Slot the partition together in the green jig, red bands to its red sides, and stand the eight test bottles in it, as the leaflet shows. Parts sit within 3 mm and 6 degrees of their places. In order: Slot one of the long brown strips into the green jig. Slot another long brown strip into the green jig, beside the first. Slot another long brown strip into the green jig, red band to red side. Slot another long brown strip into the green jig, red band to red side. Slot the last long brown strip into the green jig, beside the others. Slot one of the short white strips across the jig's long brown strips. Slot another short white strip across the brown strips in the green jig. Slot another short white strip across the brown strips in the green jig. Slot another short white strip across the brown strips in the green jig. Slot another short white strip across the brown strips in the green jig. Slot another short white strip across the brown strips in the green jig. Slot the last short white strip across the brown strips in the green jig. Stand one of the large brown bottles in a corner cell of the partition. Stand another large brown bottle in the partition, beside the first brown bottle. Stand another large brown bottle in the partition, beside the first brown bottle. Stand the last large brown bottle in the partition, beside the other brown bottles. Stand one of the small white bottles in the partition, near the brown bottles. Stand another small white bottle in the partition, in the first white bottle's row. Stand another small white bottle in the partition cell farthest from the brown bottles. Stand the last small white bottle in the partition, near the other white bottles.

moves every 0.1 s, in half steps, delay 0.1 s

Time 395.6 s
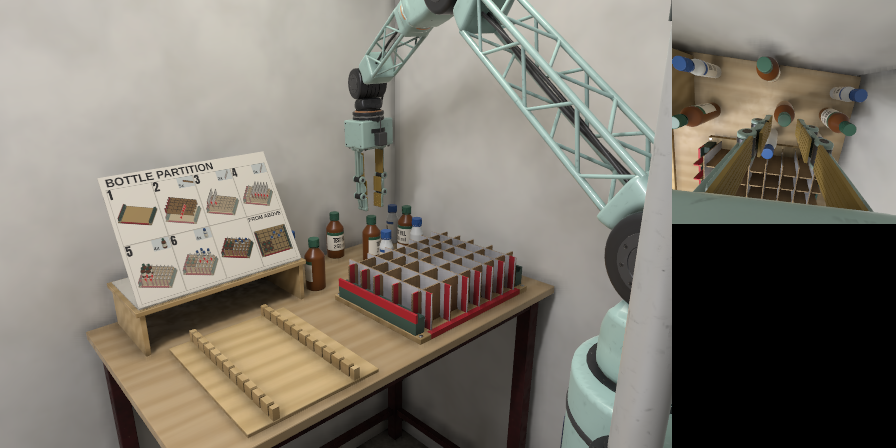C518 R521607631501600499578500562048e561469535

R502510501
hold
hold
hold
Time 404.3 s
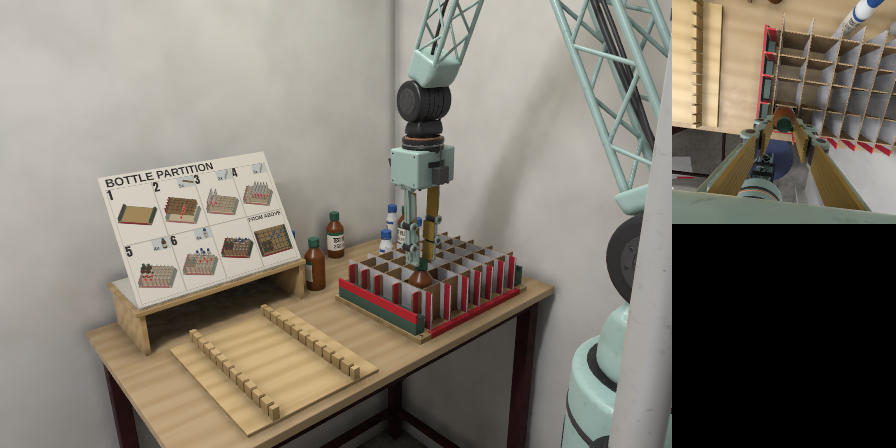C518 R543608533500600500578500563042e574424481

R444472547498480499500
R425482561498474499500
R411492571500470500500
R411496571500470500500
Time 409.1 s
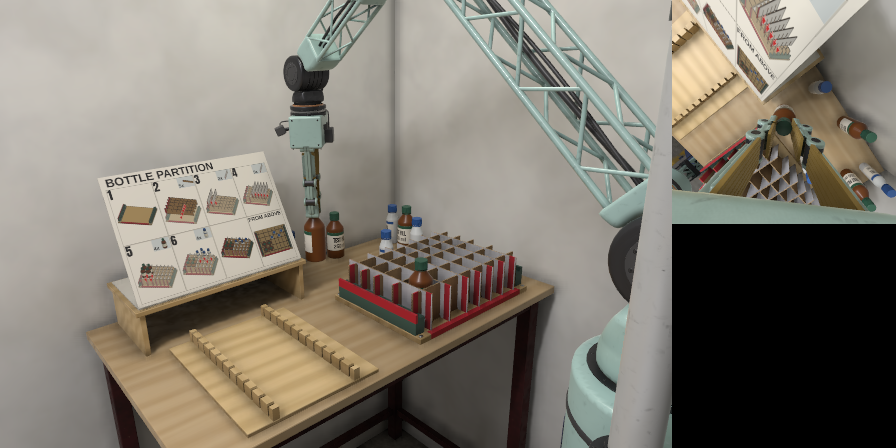C518 R481594585500600500511500599028e544450504

R583450454
R588456451
R590462450
R592466451
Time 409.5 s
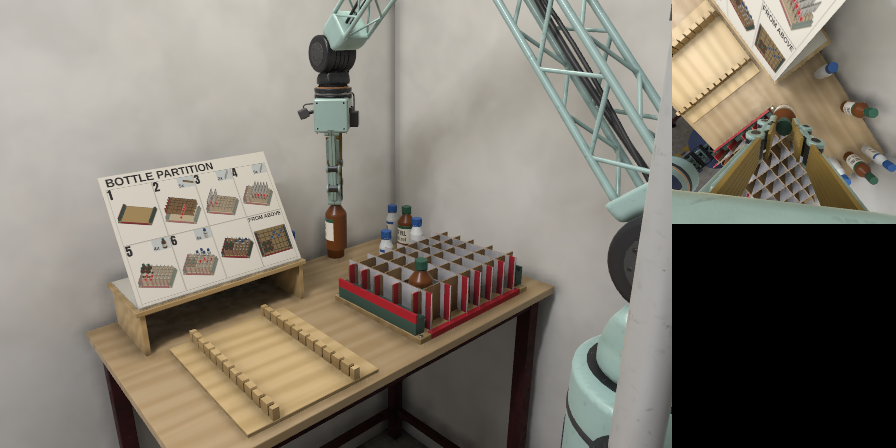C518 R498584575498600502511499599028e557436493

R593470449
R593470449
R593474449
R596478448
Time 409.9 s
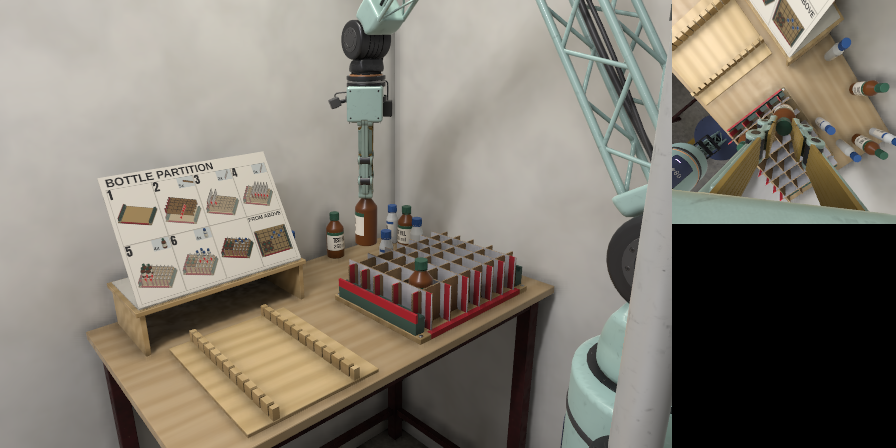C518 R517578565498600501511499599028e570425482

R595480449
R595484449
R596488448
R593498449
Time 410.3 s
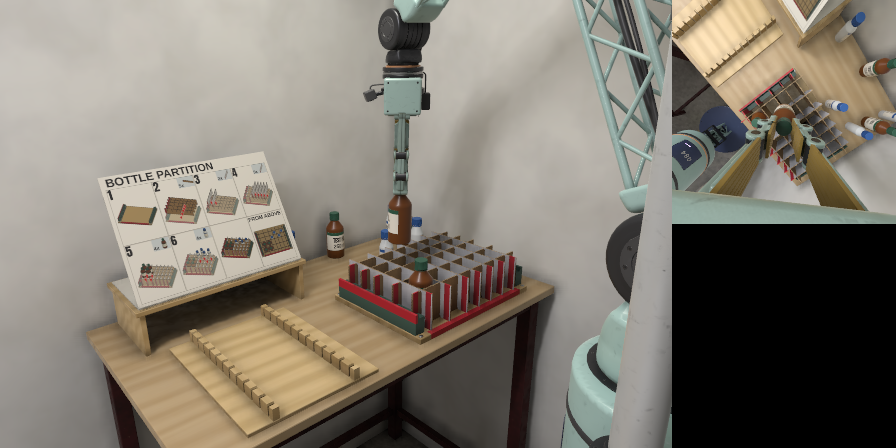C518 R537574554498600501511499599028e583418470

R587508453
R564524467
R539538479
R515550492
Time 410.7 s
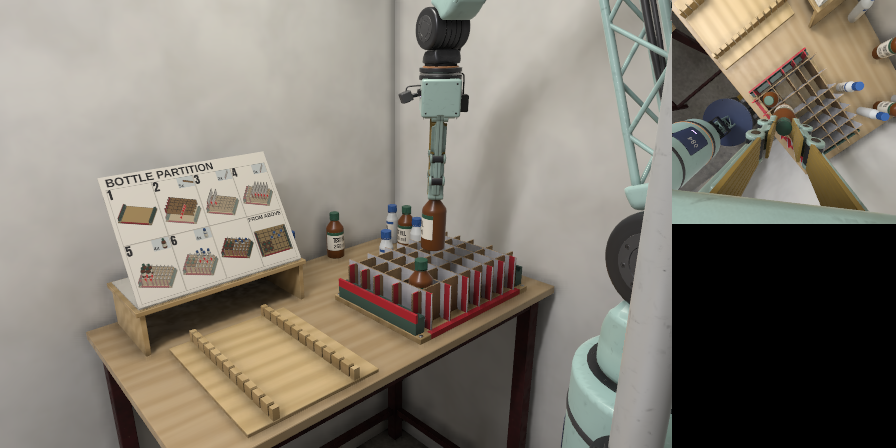C518 R554576544498600501511499599028e592413462

R504554499
R499548502
R500534500
R501516498
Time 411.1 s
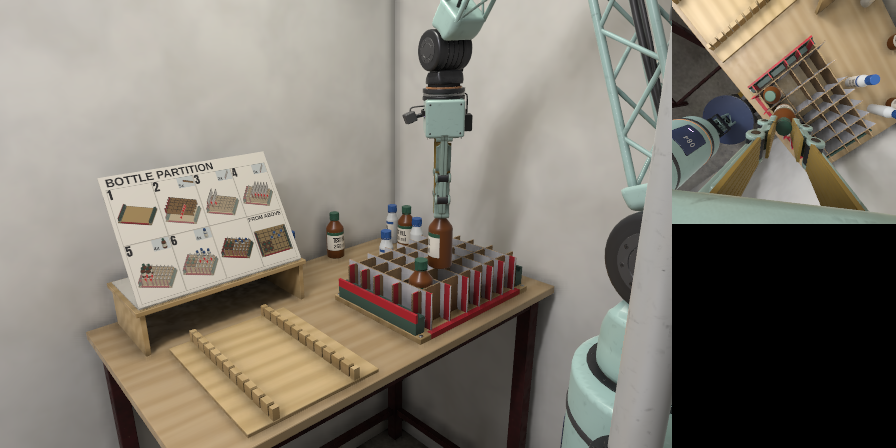C518 R556587543500600499511500599028e589416469

R500504500
R500500500
hold
hold
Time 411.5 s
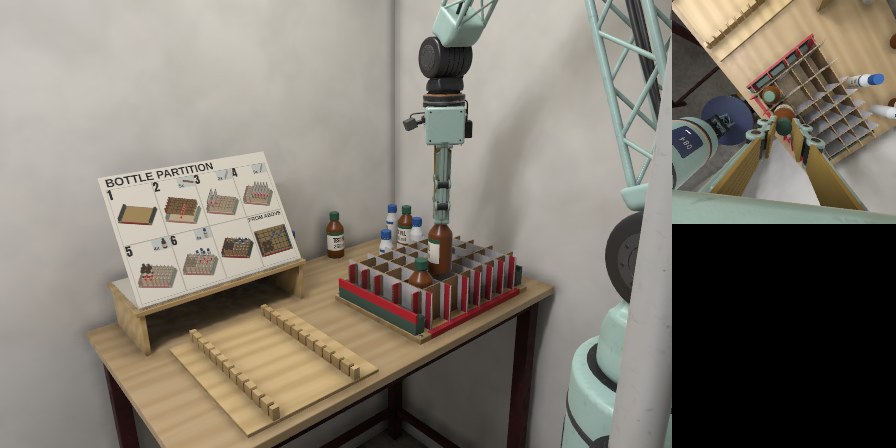C518 R556589543500600500511500599028e588417471

hold
R500504500
R498512499
R498518499
R501518498
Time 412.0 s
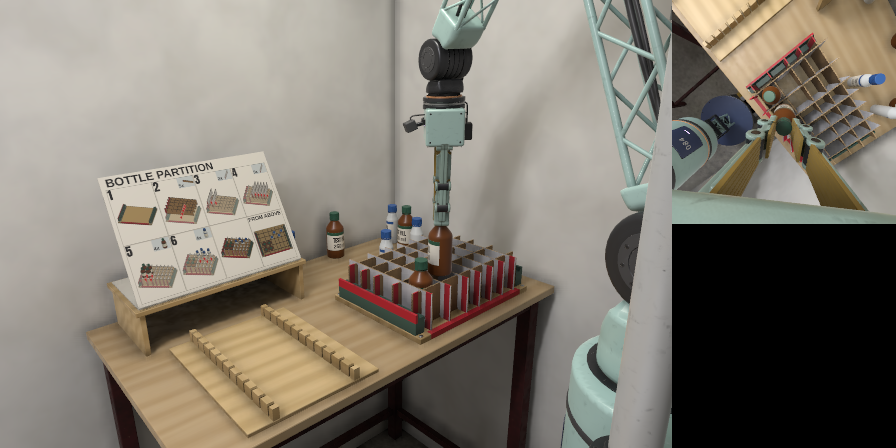C518 R556590543500600500511500599028e587417472

R501526498
R500534500
R500546500
R500550500
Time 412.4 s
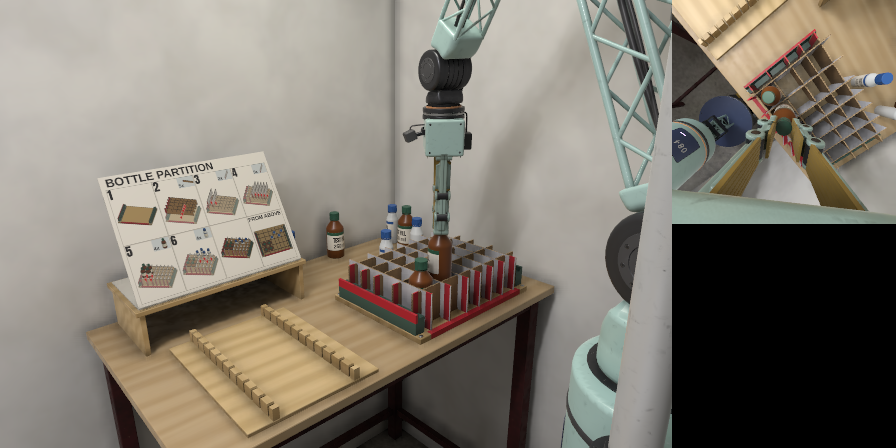C518 R556596543500600500511500599028e586419476

R500554500
R501552498
R500542500
R500530500
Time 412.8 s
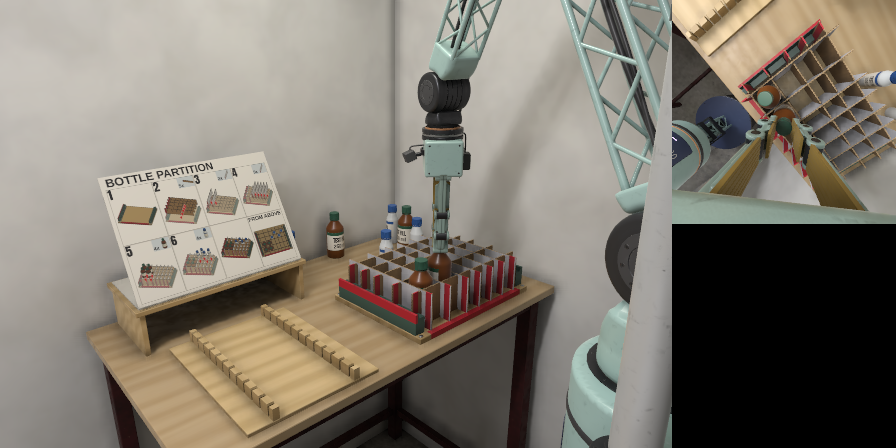C518 R556608543500600500511500599028e582424485

R501518498
R500512500
R500506500
R500504500
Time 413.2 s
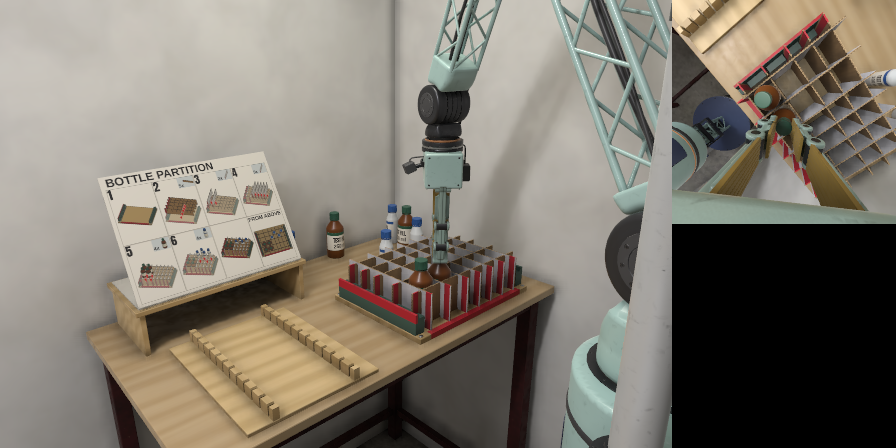C518 R556613543500600500511500599028e580426489

hold
hold
R500498500
hold
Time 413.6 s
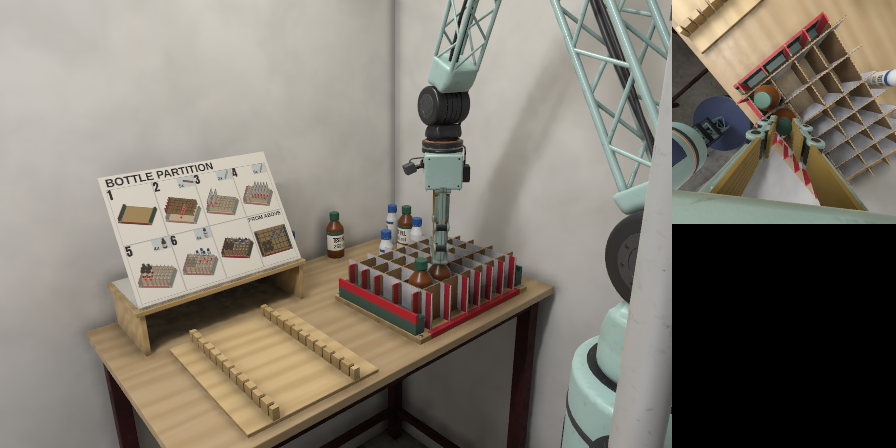C518 R556613543500600500511500599028e580427489

hold
hold
R500500500500500500512
hold
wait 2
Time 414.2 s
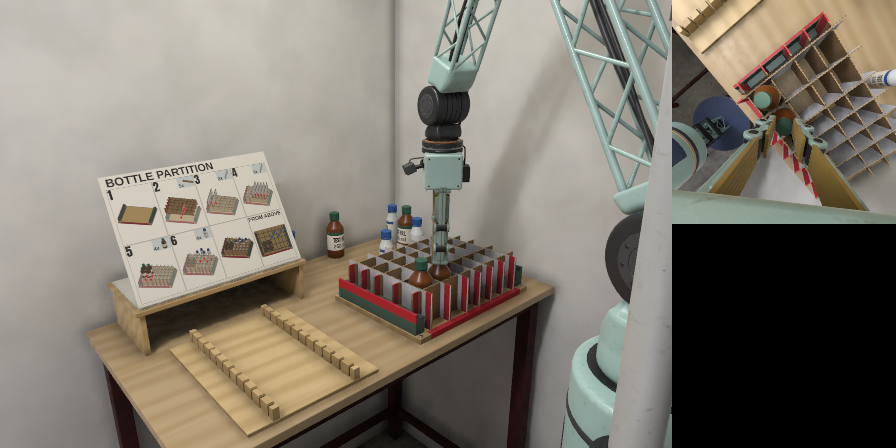C518 R556613543500600500511500599040e580427489

hold
hold
R500482500
R501466503
R499456515
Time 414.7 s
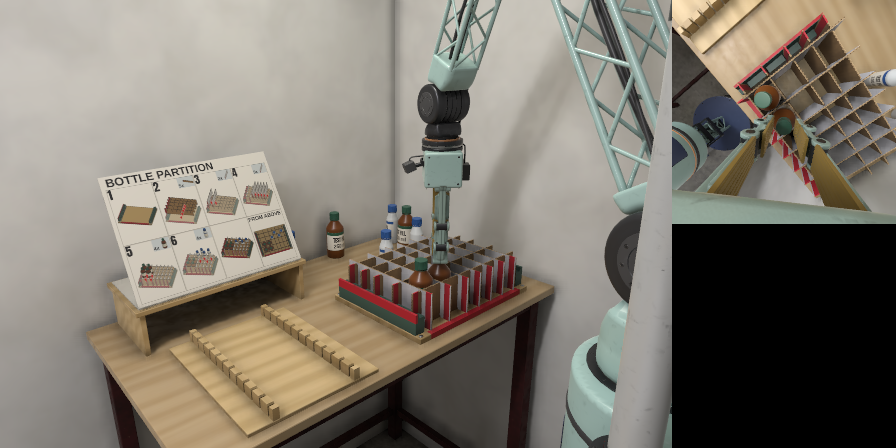C518 R556611543500600500511500599041e580426488

R499462535500500500507
R495472566
R495480589
R494490606
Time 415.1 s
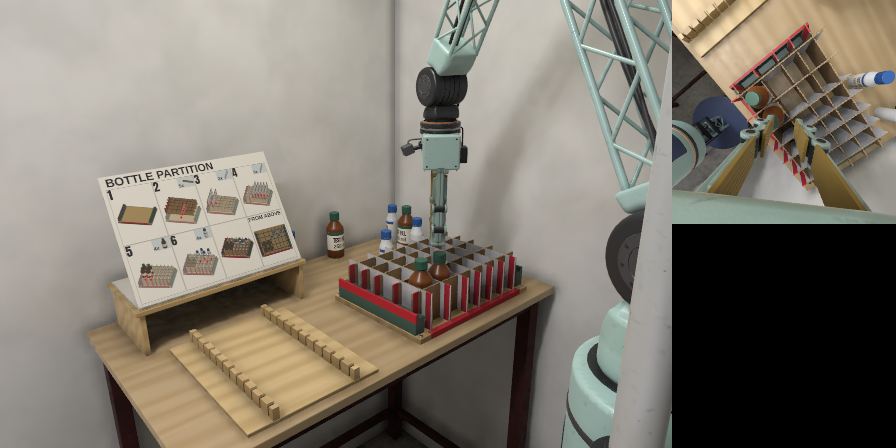C518 R555604552500600500511500599045e583424486

R495496608
R495498610
R494500612
R493500609
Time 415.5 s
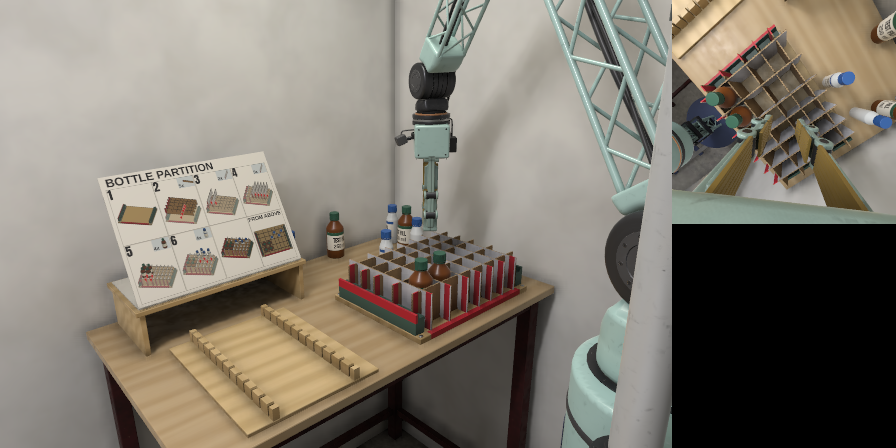C518 R554602575500600498511502599048e582431498

R495500610
R495498610
R495500610
R494500608
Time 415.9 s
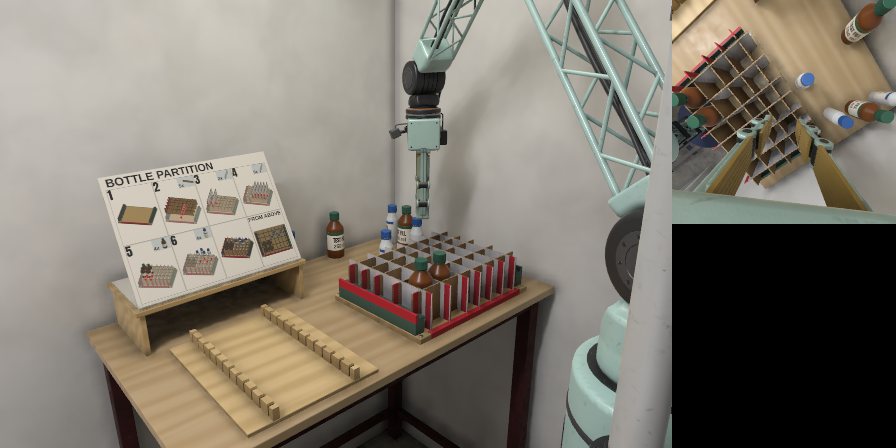C518 R553601598500600498511502599048e581440511

R495500610
R495500610
R493500609
R493500609
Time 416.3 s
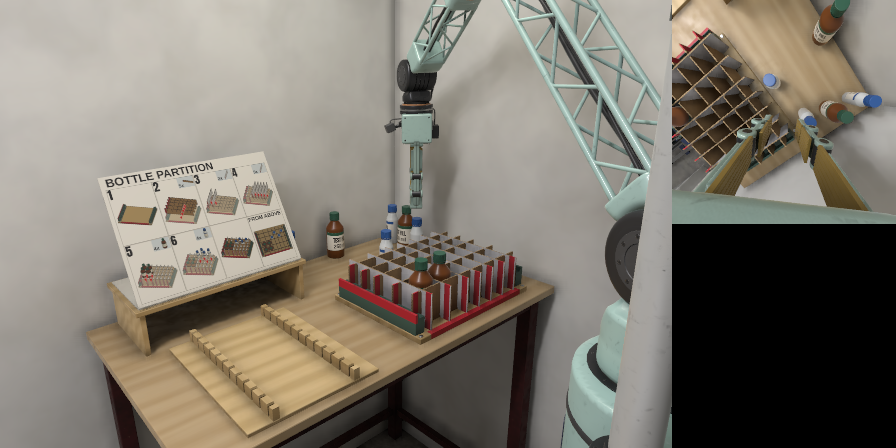C518 R552601620500600498511502599048e580452525

R495500610
R495506610
R494510606
R494522587
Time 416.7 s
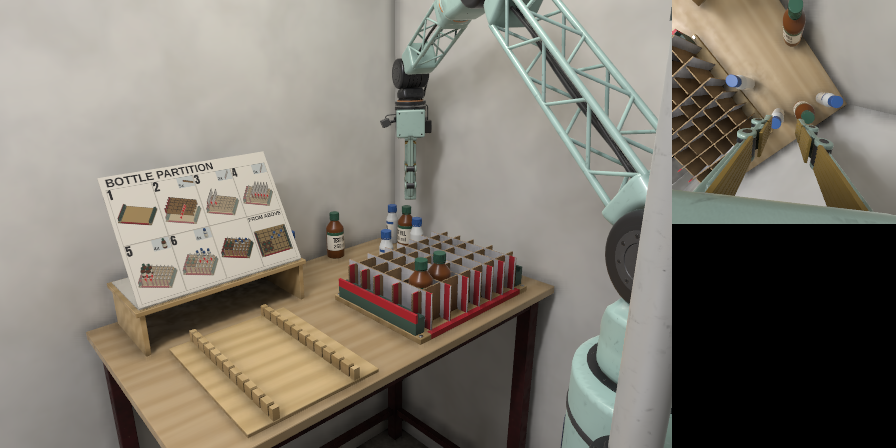C518 R551601643500600498511502599048e579467539

R496532564
R497534535
R497532514
R500520500
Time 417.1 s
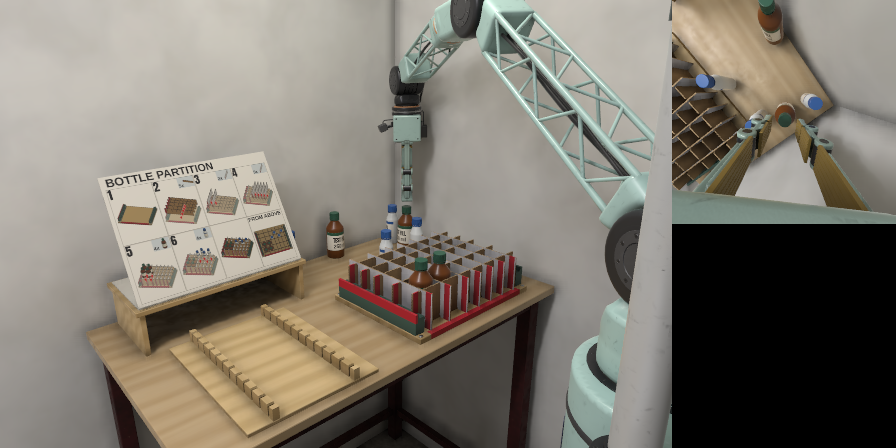C518 R550607654500600498511502599048e578480548

R500508500
hold
hold
hold
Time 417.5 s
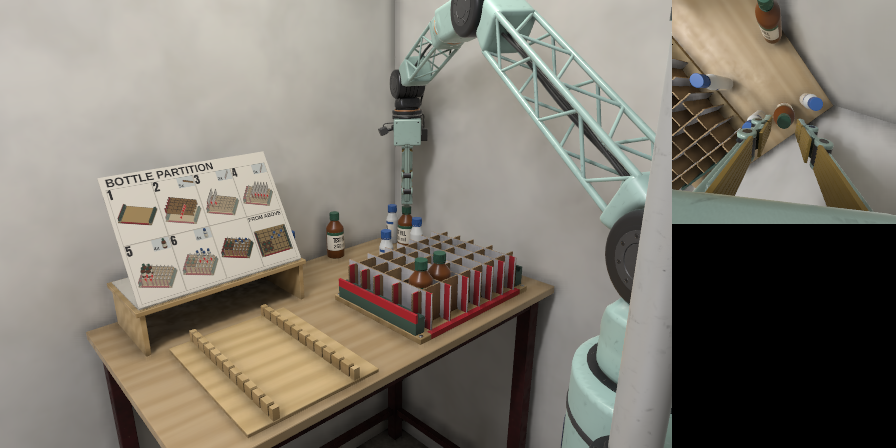C518 R550608654500600500511500599048e578480548

R500514500
R500526500
R500534500
R500528500
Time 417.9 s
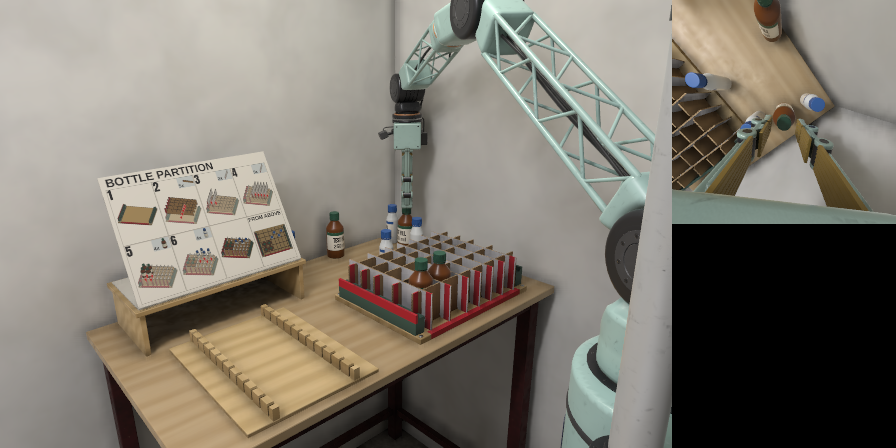C518 R550612654500600500511500599048e578481549

R500524500
R500522500
hold
R500504500
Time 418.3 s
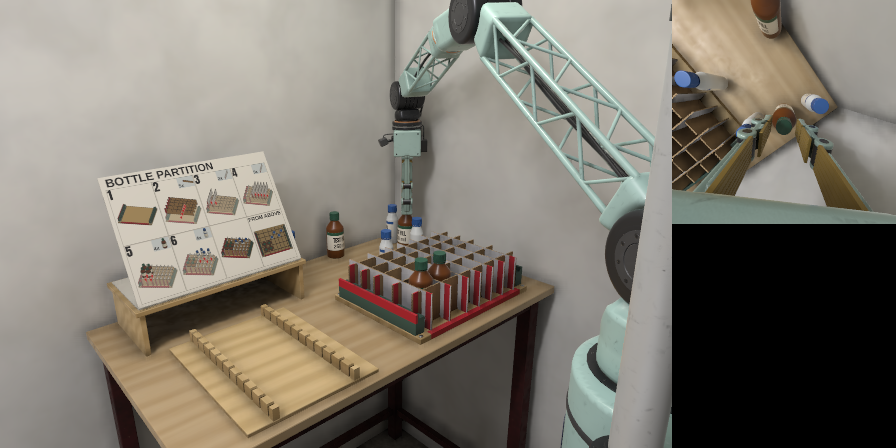C518 R550617654500600500511500599048e577483550

hold
R500502500500500500472
hold
hold
hold
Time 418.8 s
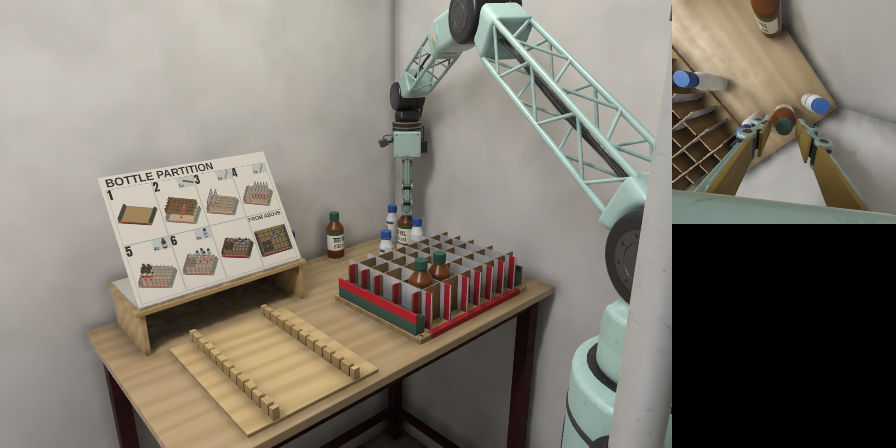C518 R550617654500600500511500599044e577484550

hold
hold
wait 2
R500480500
R500458500
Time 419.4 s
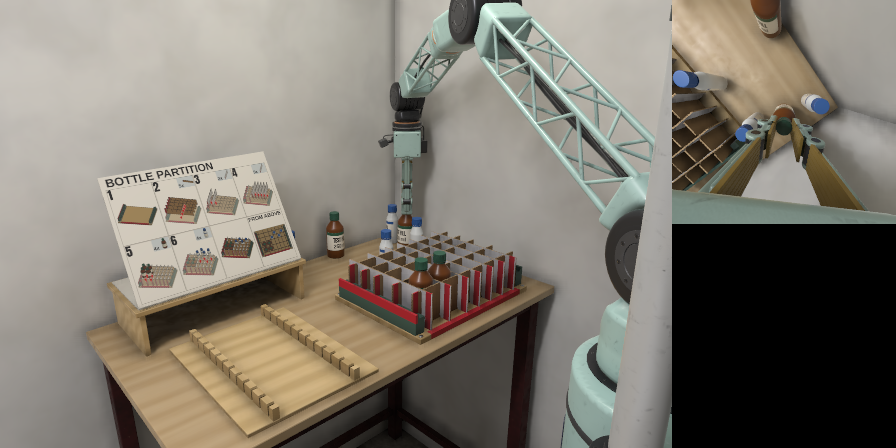C518 R550617654500600500511500599028e577484550

R500428500
R498414499
R497412497
R494422492
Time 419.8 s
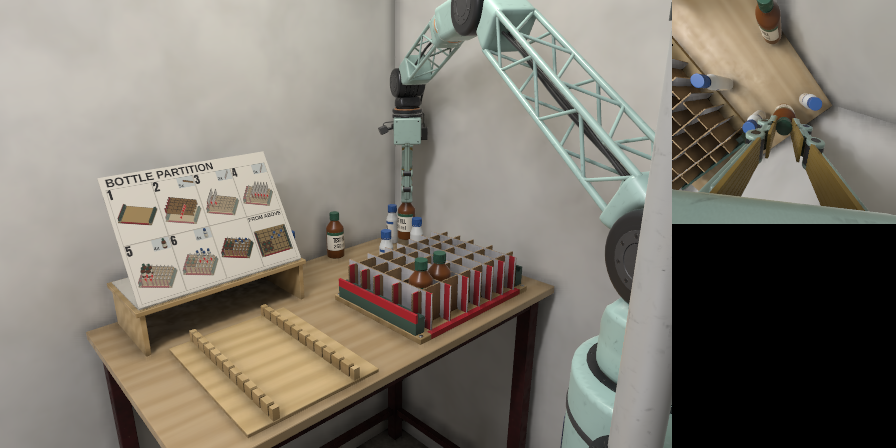C518 R550605654500600500511500599028e578478547

R483432469
R470436444
R461440422
R458444412
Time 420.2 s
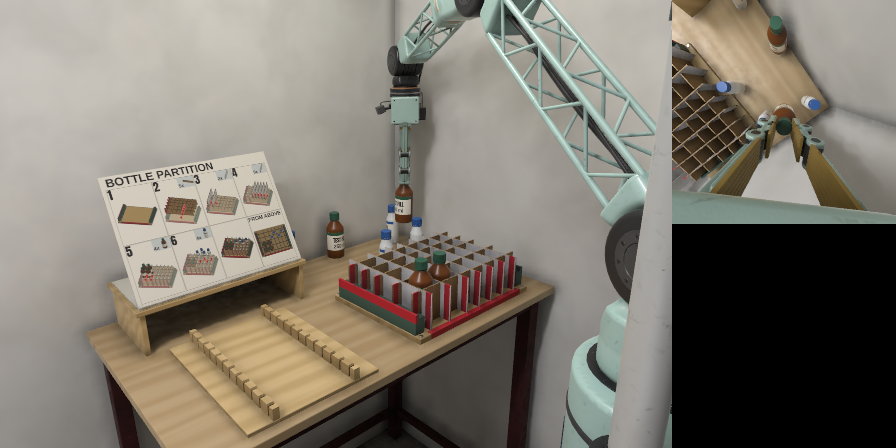C518 R547590648500600500511500599028e577469540

R458450404
R460456400
R465460398
R467464396
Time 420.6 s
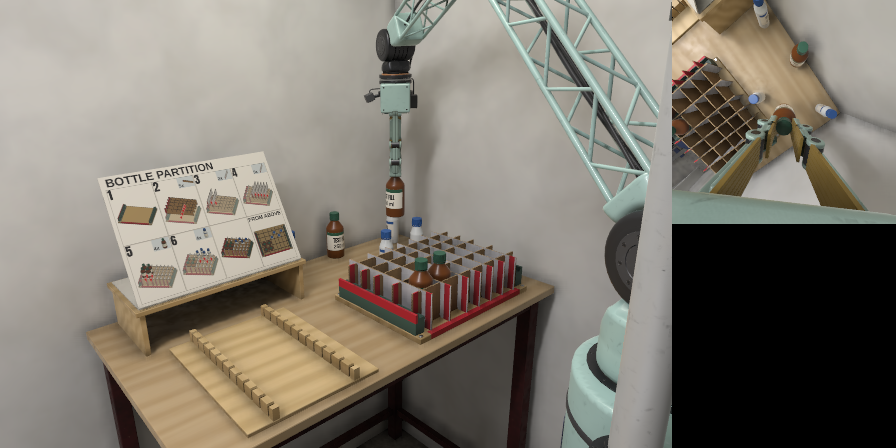C518 R538580628500600502511498599028e574452523

R473470392
R475474391
R480478388
R487482388
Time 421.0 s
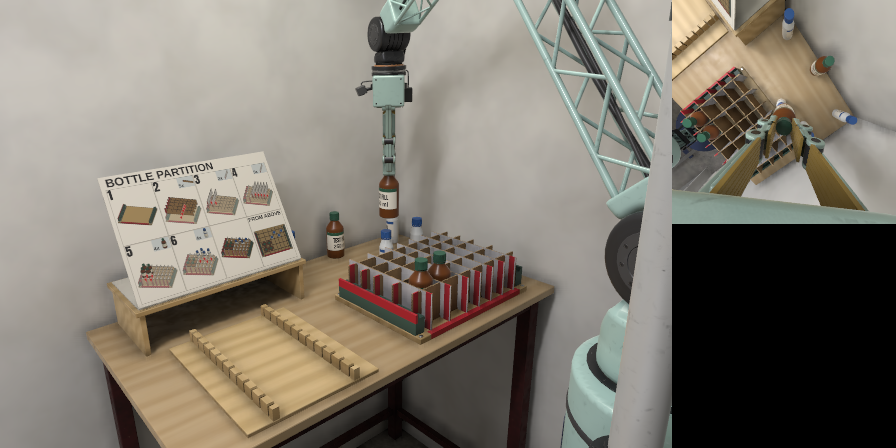C518 R532574606500600502511498599028e574438506

R492490386
R496494385
R501498384
R506502386
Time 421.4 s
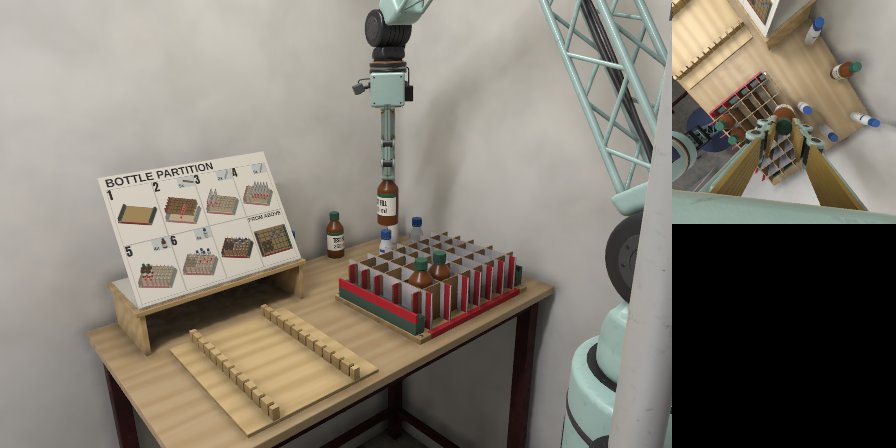C518 R530572582500600502511498599028e575428489

R512510388
R516518389
R517528398
R516538415
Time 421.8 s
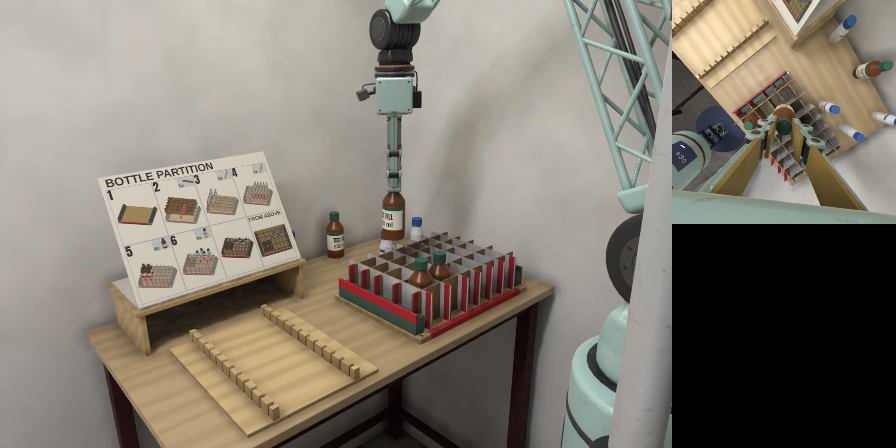C518 R532574558500600502511498599028e579420474

R511546447
R506552475
R502548494
R500538500
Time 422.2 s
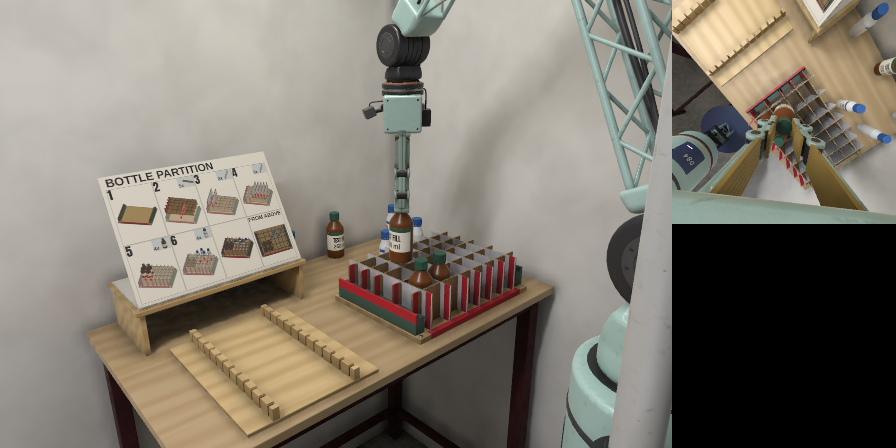C518 R534584546500600501511499599028e579419471

R500518500
R500506500
hold
hold
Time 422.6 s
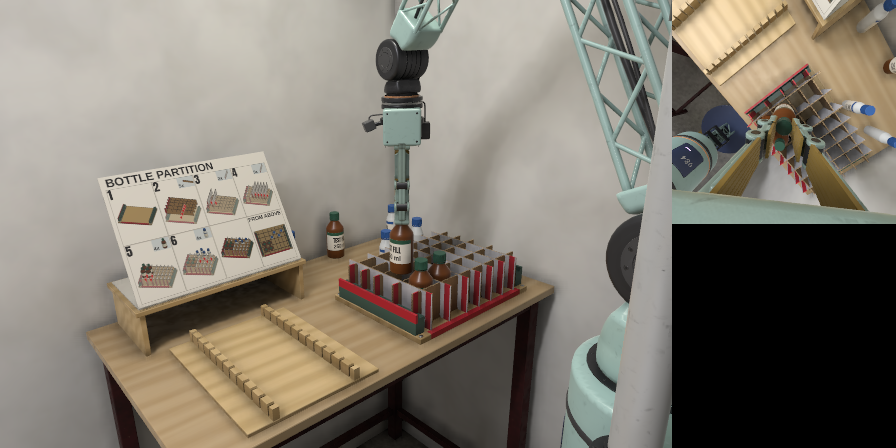C518 R534589545500600500511500599028e577421475

R500504500
R500512500
R500518500
R500520500
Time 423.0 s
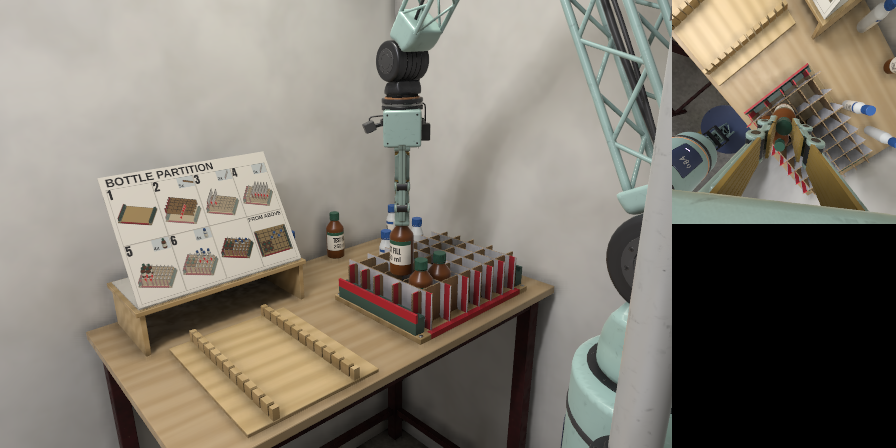C518 R534591545500600500511500599028e576421475

R500526500
R500534500
R500544500
R500552500
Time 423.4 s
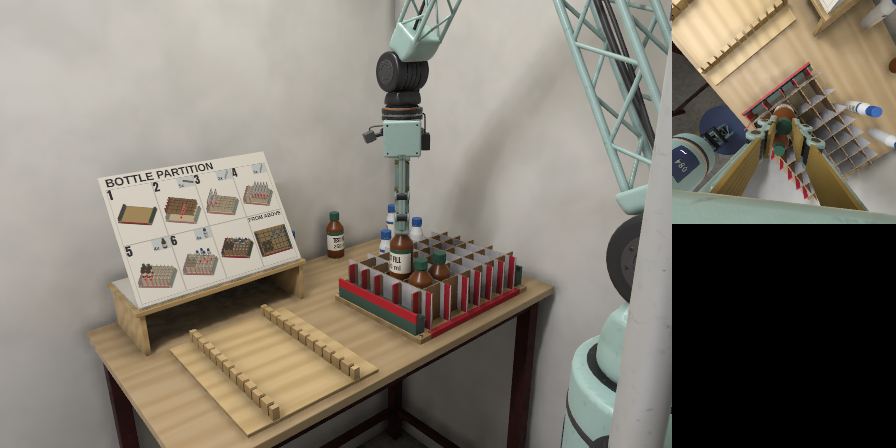C518 R534596546500600500511500599028e574423479

R500554500
R501552498
R501540498
R500532500
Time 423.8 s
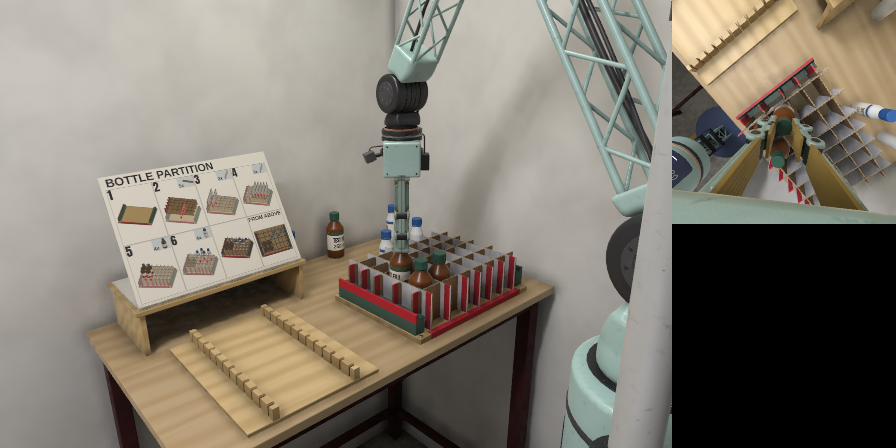C518 R534608546500600500511500599028e570428486

R500518500
R500512500
R500506500
R500504500
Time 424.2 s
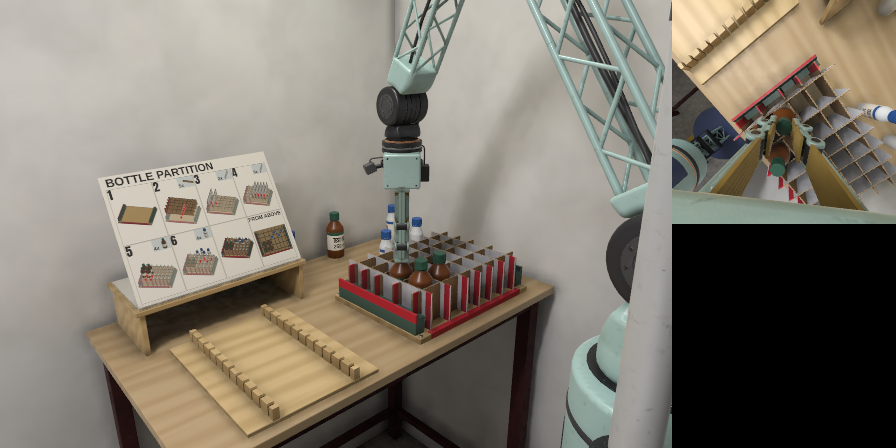C518 R534613545500600500511500599028e567430490

hold
hold
R500498500
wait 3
R500500500500500500512
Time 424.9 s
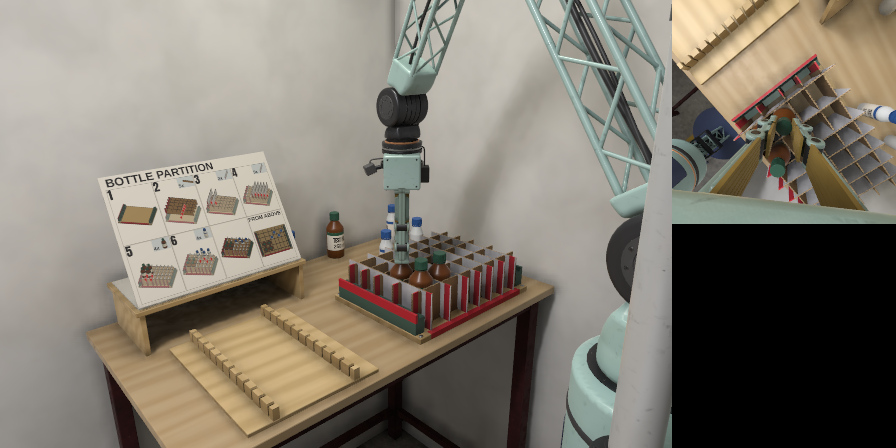C518 R534614545500600500511500599028e567430490

hold
hold
hold
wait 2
R500482500
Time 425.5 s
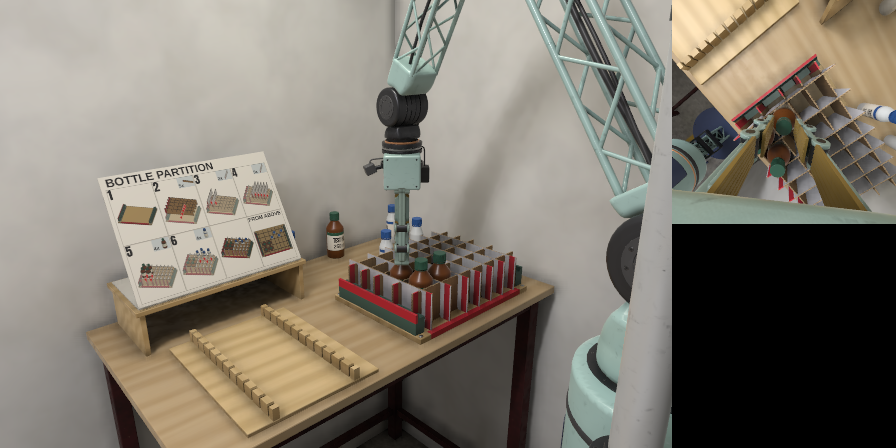C518 R534614545500600500511500599041e567430490

R499464502500502500507
R494450517502504501500
R485452539502508501500
R471460566501514503500
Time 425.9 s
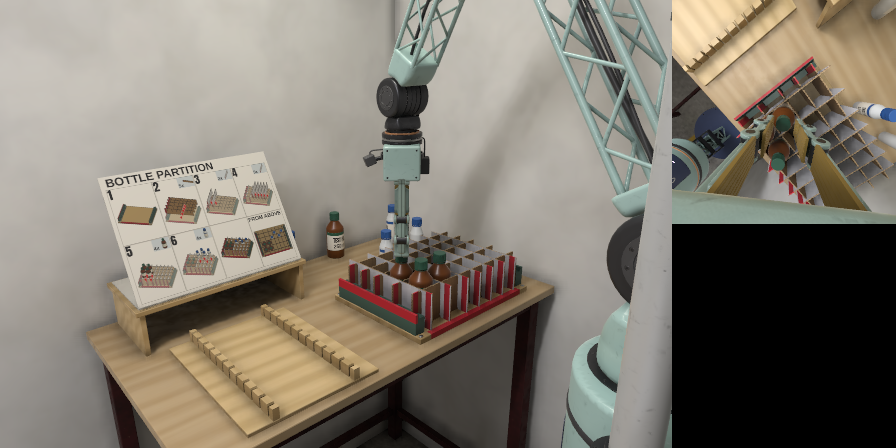C518 R533607547500600501512499599041e570428486

R462468589503520503500
R458478602503524503500
R457484604504524506500
R456490606506524506500
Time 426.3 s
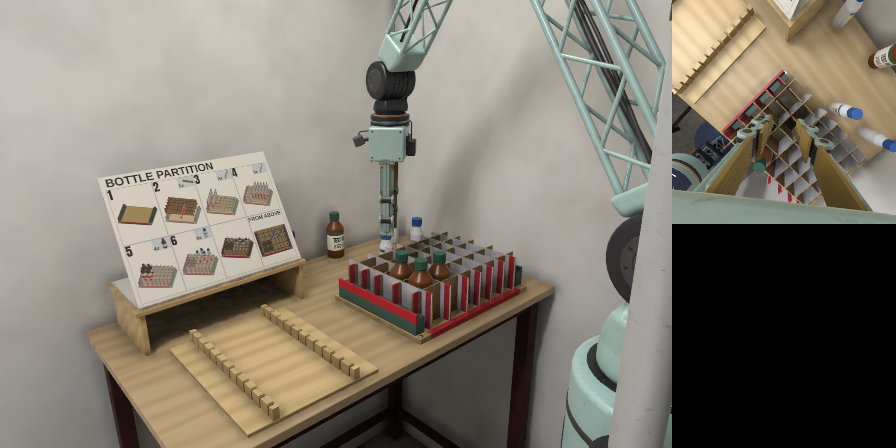C518 R527600563498600502525499597048e569430491

R456492607508524507500
R454492607508524507500
R456496607508524507500
R456498606508524507500
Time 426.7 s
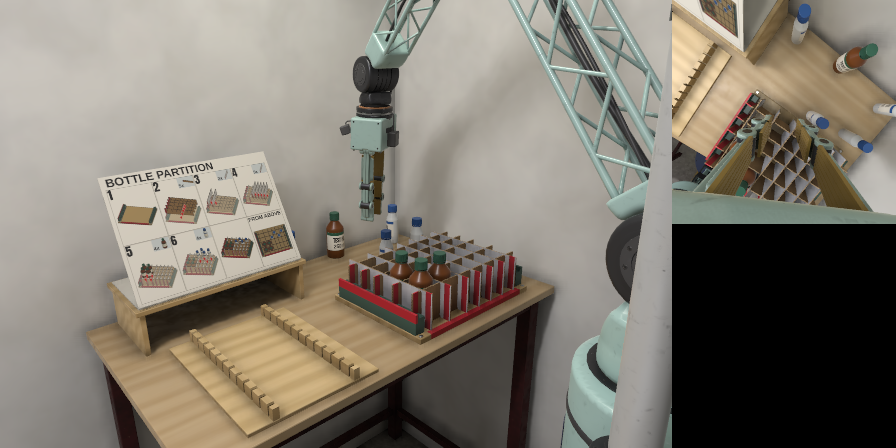C518 R517597585496600504542498591048e565438501

R456502606508524507500
R456504607508524509500
R456506607508524509500
R456508607508524509500
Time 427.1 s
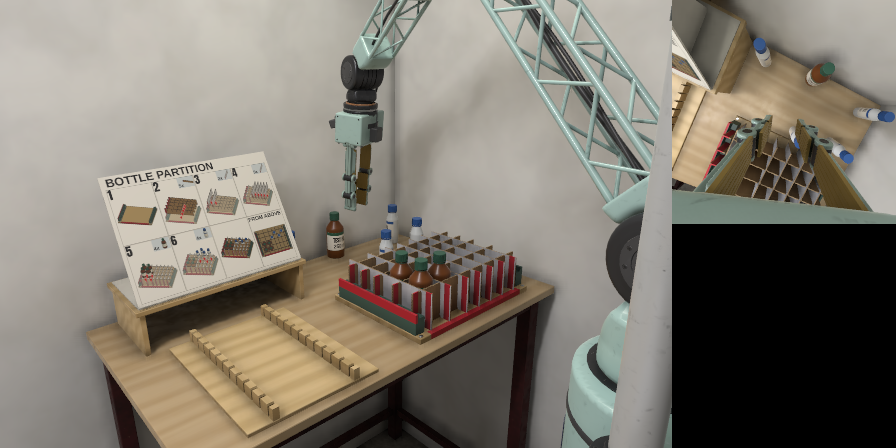C518 R508597607493599508557498582048e560448513

R456510606508524509500
R456516606508524509500
R458524602509524509500
R463534587508520509500
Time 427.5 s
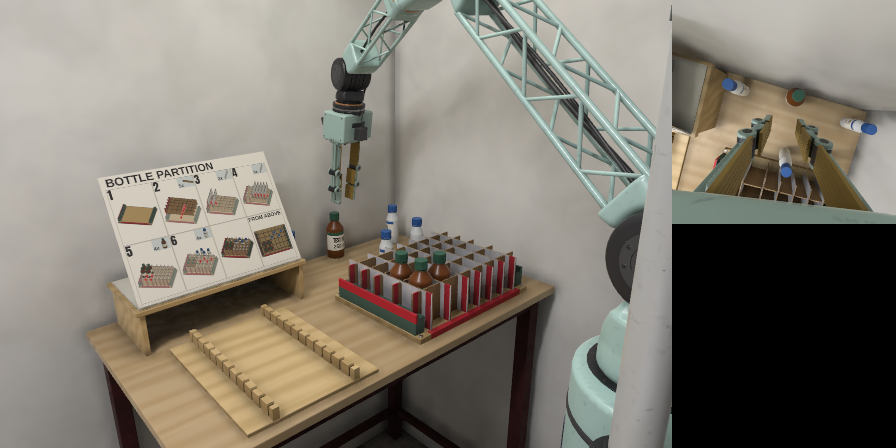C518 R499598629491599510571499571048e556462526

R473542567508514507500
R485542539507508504500
R495536515
R499522502
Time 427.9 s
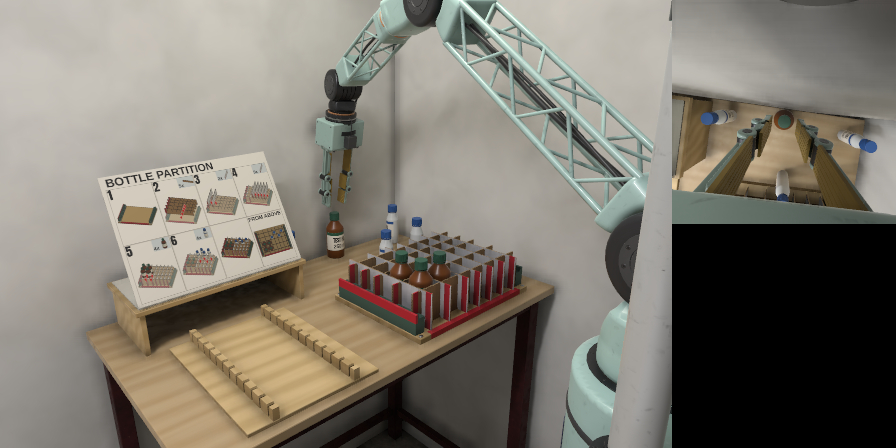C518 R493606643489599513578500563048e552475535

hold
R500502500
hold
hold
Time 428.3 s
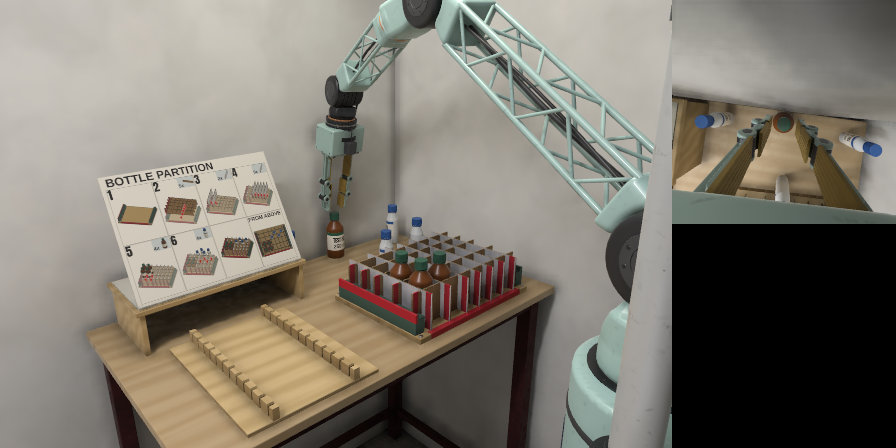C518 R493609643488598515578500562048e552475535

hold
R500512500
R500526500
R500534500
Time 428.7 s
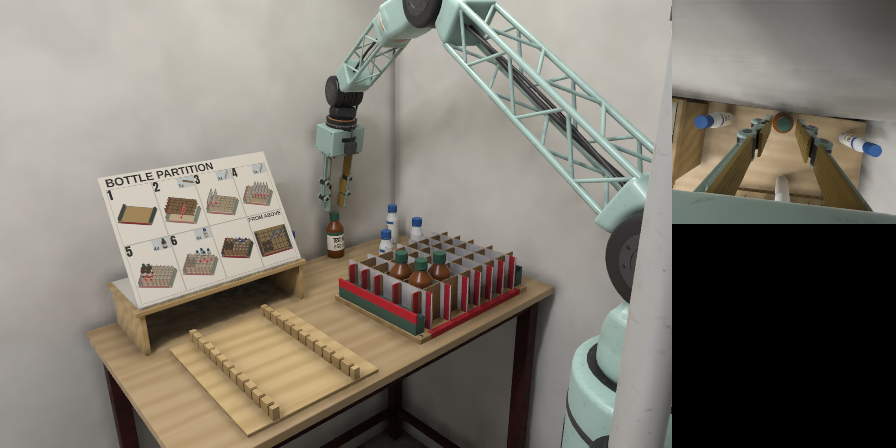C518 R493609643488598515578500562048e552476535

R500530500
R500524500
R500520500
R500512500
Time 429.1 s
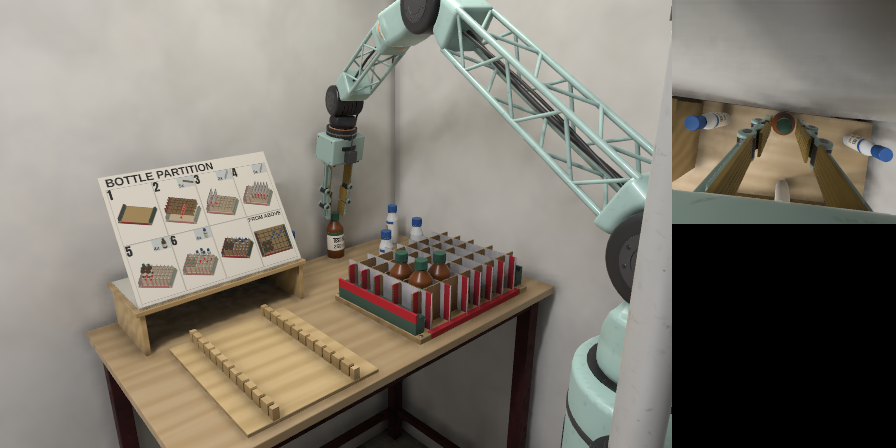C518 R493616643488598515578500562048e551478537

hold
hold
R500500500500500500472
hold
hold
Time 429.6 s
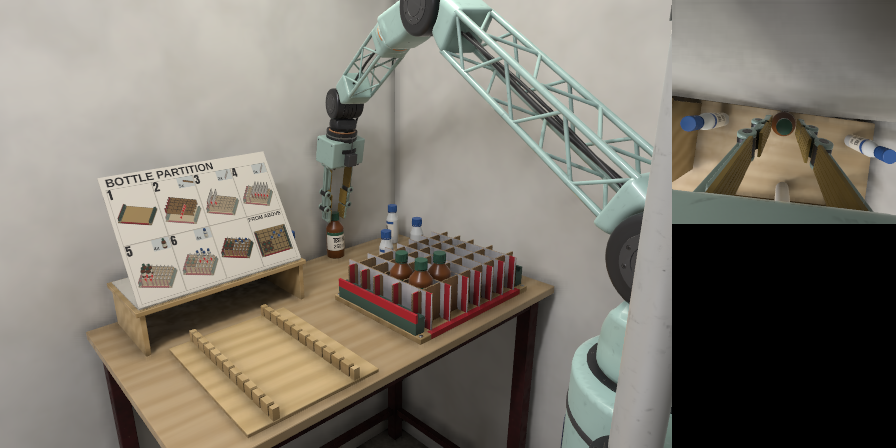C518 R493617643488598515578500562048e551479537

hold
hold
hold
hold
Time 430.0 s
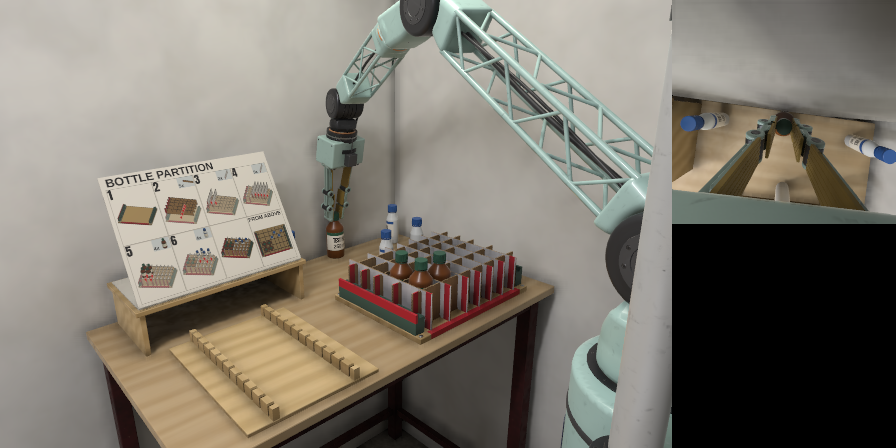C518 R493617643488598515578500562029e551479537

hold
R503484497
R505464491
R508444475
R510438459
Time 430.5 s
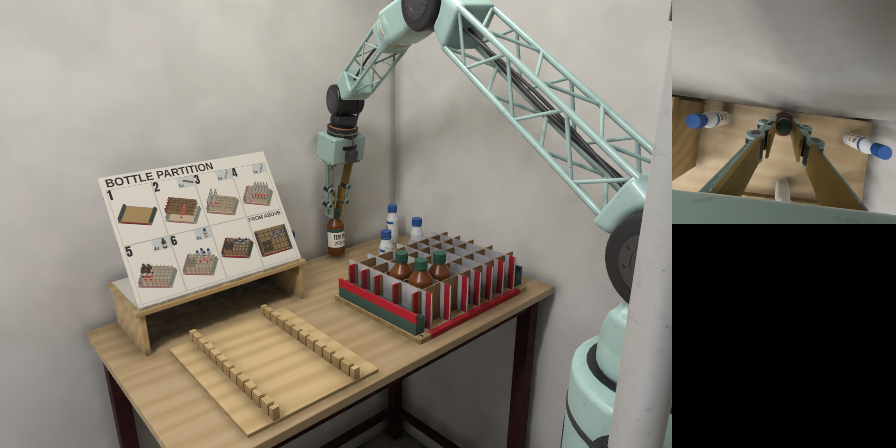C518 R494613642488598516578500562028e551477536

R514438433
R517440413498500499500
R523446400
R528450398
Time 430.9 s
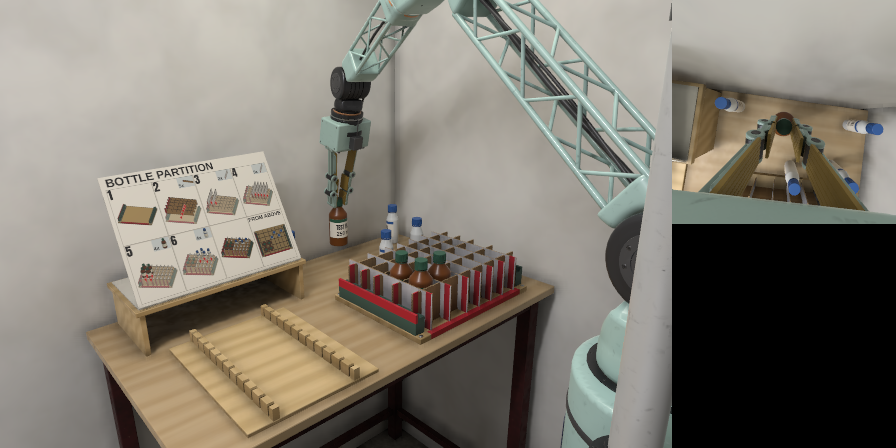C518 R497601627487598518578499562028e555461524

R534456399
R537456401
R541460402
R548460402
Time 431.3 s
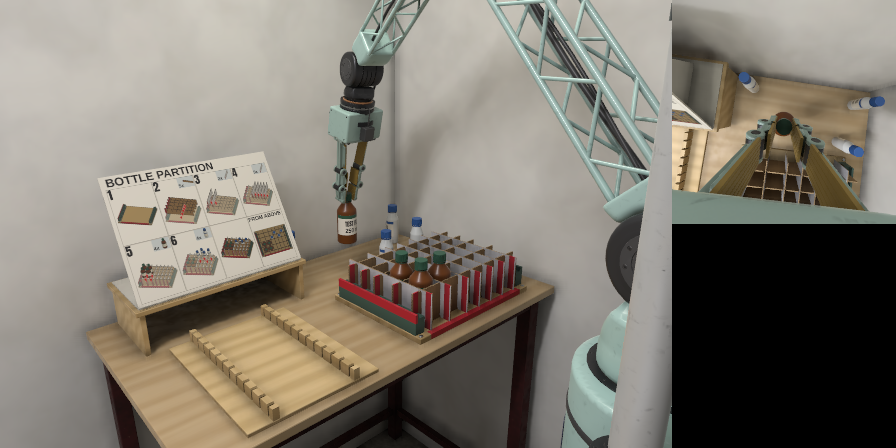C518 R504592606487598518578499562028e561444508

R553464406
R556466407
R562468409
R568470411
